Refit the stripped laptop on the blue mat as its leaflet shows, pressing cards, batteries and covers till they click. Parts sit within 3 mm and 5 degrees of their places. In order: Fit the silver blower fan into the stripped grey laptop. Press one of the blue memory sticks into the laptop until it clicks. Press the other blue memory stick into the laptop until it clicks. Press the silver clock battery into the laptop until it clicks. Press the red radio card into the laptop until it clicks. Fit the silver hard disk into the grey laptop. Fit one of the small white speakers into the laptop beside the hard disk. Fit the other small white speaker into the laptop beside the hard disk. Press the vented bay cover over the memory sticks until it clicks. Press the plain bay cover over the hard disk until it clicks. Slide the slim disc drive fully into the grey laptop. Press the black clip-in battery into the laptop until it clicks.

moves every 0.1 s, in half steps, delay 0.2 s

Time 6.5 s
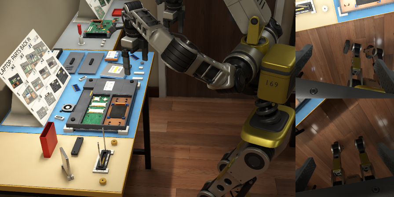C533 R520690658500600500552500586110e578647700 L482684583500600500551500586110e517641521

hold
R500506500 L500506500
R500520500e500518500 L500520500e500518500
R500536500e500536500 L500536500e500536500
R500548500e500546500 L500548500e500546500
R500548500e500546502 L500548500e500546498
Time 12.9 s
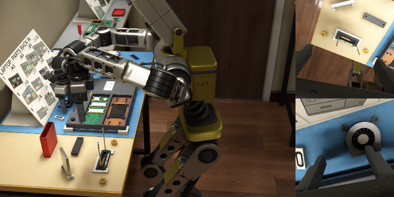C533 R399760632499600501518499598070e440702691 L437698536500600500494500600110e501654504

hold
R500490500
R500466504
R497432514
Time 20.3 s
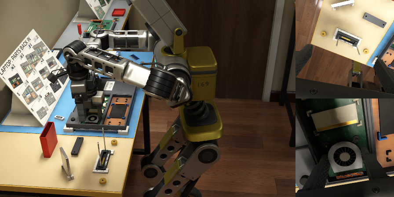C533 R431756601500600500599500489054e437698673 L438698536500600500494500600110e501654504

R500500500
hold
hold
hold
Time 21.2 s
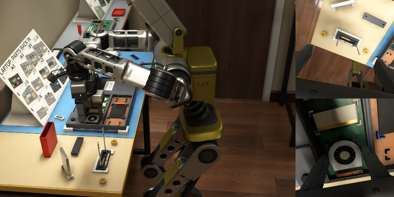C533 R432752602500600500599500489059e437696673 L437698536500600500493500600110e501655504

R529476609
R534490623
R535498627
R535500629
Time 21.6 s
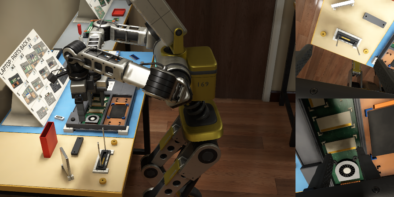C533 R437746622499600500599501489042e441693694 L437698536500600500494500600110e501655504

R535500629
R535500629
R535502629e605506617
R535502629e620506604
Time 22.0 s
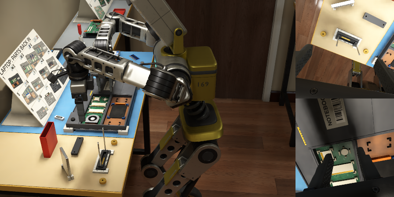C533 R444746649499600500599501489042e456695721 L437698536500600500494500600110e501655504

R535500629e636512596
R535500629500498498500e650516579
R537500630502490498500
R537502630502480498500
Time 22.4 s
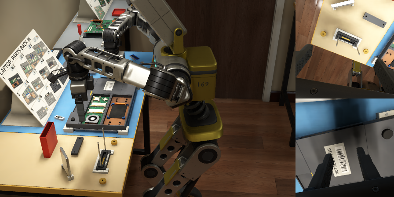C533 R452746676500600499599500489042e484697741 L437698536500600500494500600110e501654504

R535502629502470500500
R535500631500464500500
R535500631502458500500e628518487
R535500631502456498500e610518483
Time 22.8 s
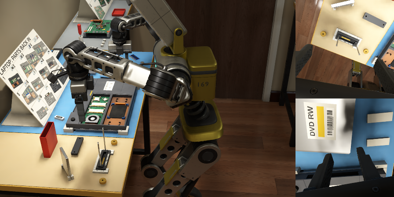C533 R459746703499600499600501509042e517700746 L437698536500600500494500600110e501655504

R535502629502456498500e588514477
R535502629502458498500e572510478
R532504623502462500500e554506480
R531508613502468500500e537506485
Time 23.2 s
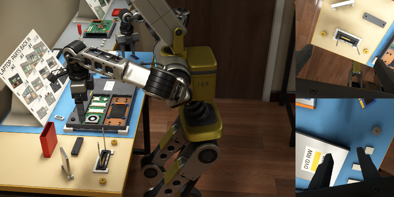C533 R467746730500600500592500539042e537703742 L437698536500600500494500600110e501654504

R523510586502476500500
R515514559502484498500
R507510531
R503504510
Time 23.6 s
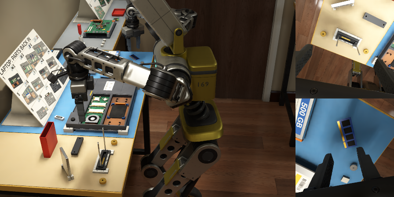C533 R472748749500600500583500555042e543704739 L437698536500600500493500600110e501655504

R500500502
hold
R498502502
R498512502
R498524504
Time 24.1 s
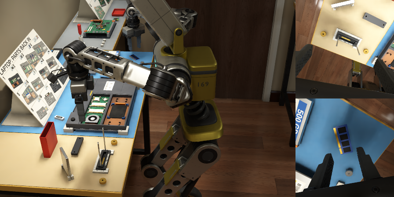C533 R472749750500600500583499556042e543704740 L437698536500600500494500600110e501654504

R498530506
R496530506
R496528506
R498530506e500506500
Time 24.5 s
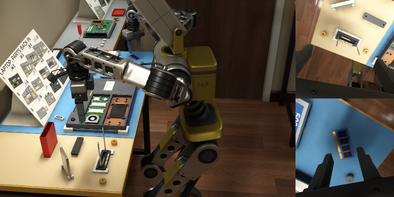C533 R471754751500600500583499556042e542703740 L437698536500600500494500600110e501654504

R498530504500498502500e498508500
R500530502e498504500
R500524500e498504500
R500516500e498504500
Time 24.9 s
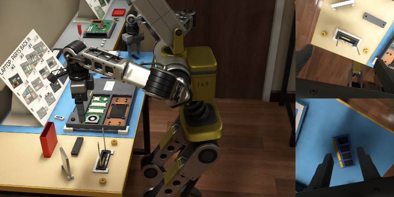C533 R471761752500600500582500557042e542704740 L437698536500600500493500600110e501655504

hold
hold
hold
hold
R500502500500500500460
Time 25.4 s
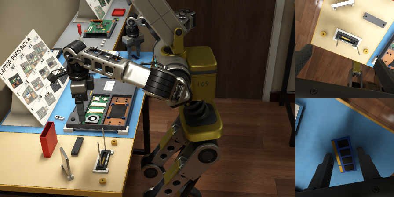C533 R471763752500600500583500556042e542705740 L437698536500600500494500600110e501654504

R500502500500500500460
R500502500500500500471
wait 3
R500484498
R499462492
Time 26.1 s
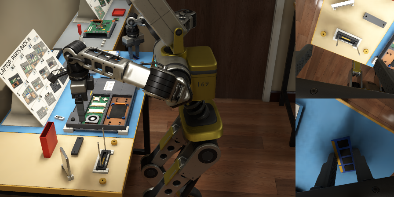C533 R471763752500600500583500556029e542705740 L437698536500600500493500600110e501654504

R492440473
R486432449
R477442420e477502510
R471460397e463502515
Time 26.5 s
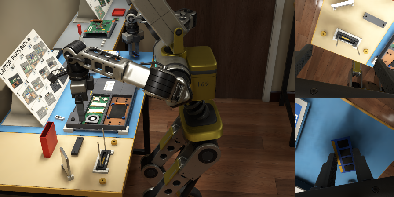C533 R470753748499600501583500556029e541703740 L437698536500600500493500600110e501654504

R468480385e448496518
R466494381e438492521
R466500379498498500500e420492519
R466500379498494500500
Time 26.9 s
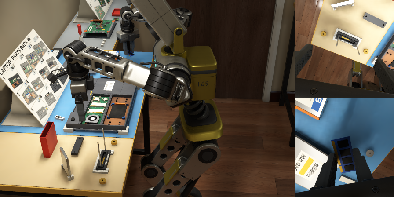C533 R464746726500600501583499556029e531703744 L437698536500600500494500600110e501654504

R466500379498484500500
R466502379498476500500
R466502379498472500500
R466500379498468500500
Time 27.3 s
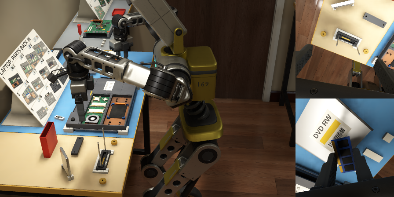C533 R457746701500600501578499563029e508700746 L437698536500600500494500600110e501654504

R464500379498466500500
R464500379498466500500e360482444
R466502379498464500500e368480427
R466500379498464502500
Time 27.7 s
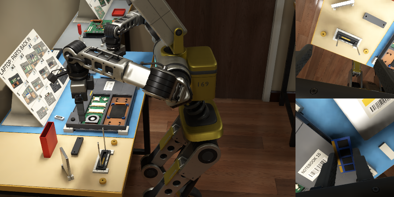C533 R449746675500600501561499579029e477696738 L437698536500600500494500600110e501654504

R466500379498464500500
R464500379498466500500
R464500379498466500500
R466502381498468502500
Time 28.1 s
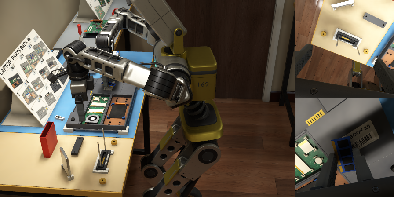C533 R442746650501600501539499592029e453694717 L437698536500600500494500600110e501655504

R467506387498472502500e447496391
R470512401498476502500
R476516428500484502500
R484518452500490500500
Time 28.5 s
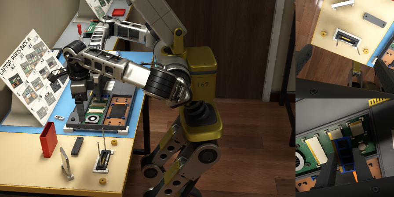C533 R436747625500600500518500598029e441694695 L437698536500600500494500600110e501654504

R490512477
hold
hold
hold
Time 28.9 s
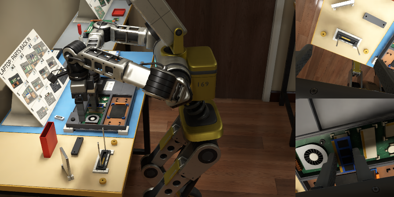C533 R433750617500600501511499599029e439695688 L437698536500600500494500600110e501654504

R500510500
R500520500
R500522500
R500516500
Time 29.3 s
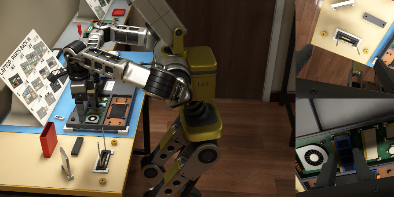C533 R433751617500600500511500599029e439696688 L437698536500600500494500600110e501654504

R500512500
R500510500
R500510500
R500512500
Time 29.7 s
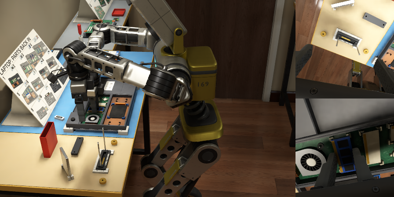C533 R433755617500600500511500599029e439698688 L437698536500600500493500600110e501654504

R500514500
R500518500500500500500
R500520500
R500520502
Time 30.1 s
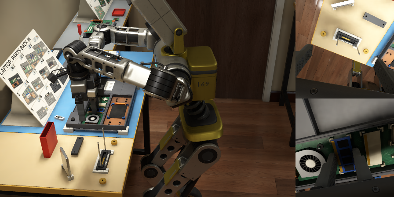C533 R433755617500600500511500599029e439698688 L438698536500600500494500600110e501654504

R500520502
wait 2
R500510502
R500500502500500500510
R500498502500500500507
hold
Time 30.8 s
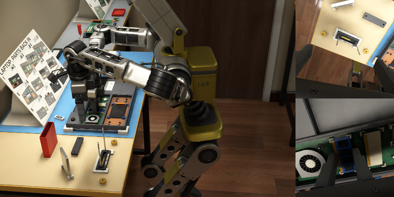C533 R433755617500600500511500599029e439698689 L438698536500600500493500600110e501655504

R500498500
hold
hold
R500482500
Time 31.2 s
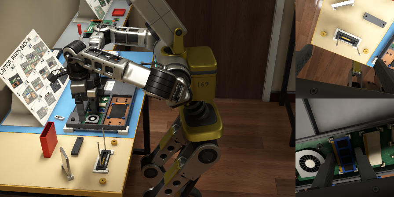C533 R433755617500600500511500599036e439698689 L437698536500600500493500600110e501654504

R498464506500502500500
R481458533500514500500
R464466565500530500506
R452478592500544498500
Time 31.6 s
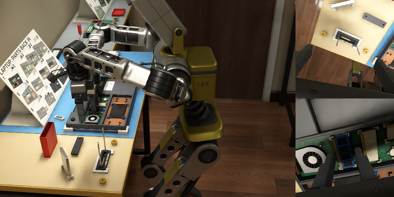C533 R431749619499600500515500599036e440695691 L438698536500600500493500600110e501654504

R445490606500554500500
R443496610500562500500
R443500610500566500500e538496567
R443500610500566500500
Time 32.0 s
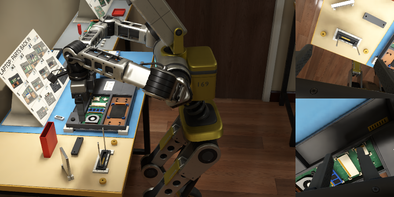C533 R420746641500600500551500586042e447695708 L437698536500600500494500600110e501654504

R443500610502562500500
R447504604502554500500
R452510592500546500500
R464512567500534500500
